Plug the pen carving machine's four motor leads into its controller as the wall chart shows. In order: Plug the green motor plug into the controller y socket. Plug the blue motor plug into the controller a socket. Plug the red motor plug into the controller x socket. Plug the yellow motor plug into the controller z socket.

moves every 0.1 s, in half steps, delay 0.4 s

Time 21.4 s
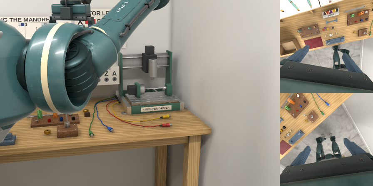C516 R446535503500600499598500483110e506492456 L331526528500600500598500483110e302485462

B537478562
B532480555
B527482548
B522485540
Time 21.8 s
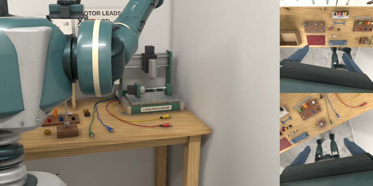C516 R437535526500600499600500505110e506492495 L319526525500600499600500505110e306485453

B518488531
B512492521
B507496511
hold
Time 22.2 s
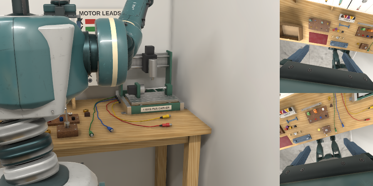C516 R427535541500600499598500521110e500492523 L311526521500600499598500521110e310485448

hold
hold
hold
hold
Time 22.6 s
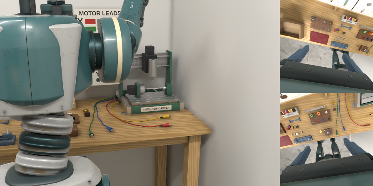C516 R423535546500600499596500526110e497492534 L309526520500600499596500526110e312485446

R503500500501508502460
R506502501503518500460
R513504503506528501460
R517506504506534501460
R521510506506538501460
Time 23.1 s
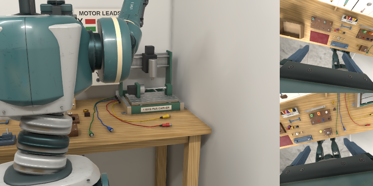C516 R424535545500600499597500526110e497492534 L309526519500600499597500526110e312485446

R522514508506538501460
R525516508507538499460
R528518508507538499500e522494489
R529520510507538499500e522494489
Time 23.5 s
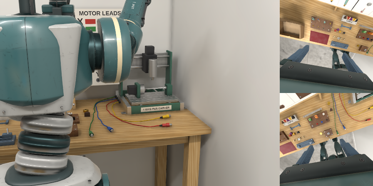C516 R426536546500600503600500508083e499491533 L309526519500600499597500526110e312485446

R530524512506538498500e519498492
R530526512506538498500
R530526512506536498500
R530528512505536496500
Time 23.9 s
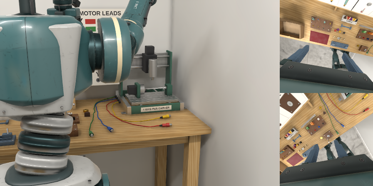C516 R431539548502600508598500479047e504490531 L309526519500600499597500526110e312485446

R531530513505538496500
R530532512505538496500
R530532512505538496500
R530534509505538496500
